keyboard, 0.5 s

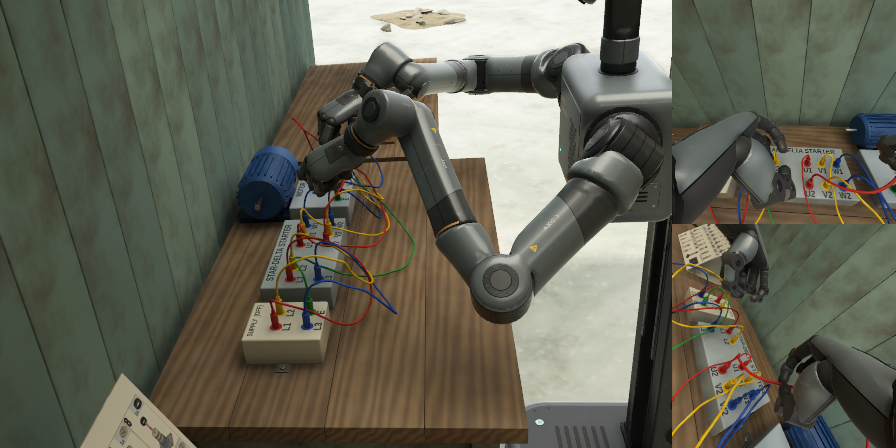R -64 602 1456, -27 96 -2, -83 -25 -50, 0, tips 18 37 108, 24 52 110, 6 45 63, -14 43 56. L -74 589 1284, -6 83 55, 97 -9 24, 8, tips 17 -29 107, 25 -64 109, 6 -44 75, -13 -40 67. Base. Camera 814, -5 47 88, 100 10 0

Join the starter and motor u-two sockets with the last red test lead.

R> d17 f13 w9 L> d17 r35 s49
